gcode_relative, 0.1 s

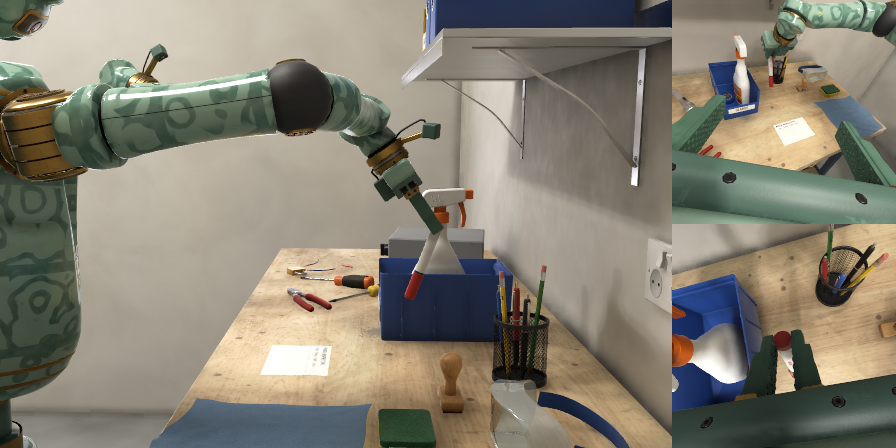R 604 -412 223, 39 -41 -82, -72 -69 1, 16. L 433 54 408, 24 -92 -32, -97 -23 -5, 110. Camera -305 -1157 392, 67 73 -14, 73 -68 0

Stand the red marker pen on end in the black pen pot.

T1 G91 G1 X0.7 Y-2.1 Z-0.9 A0.0 B0.0 C0.0 S0.3
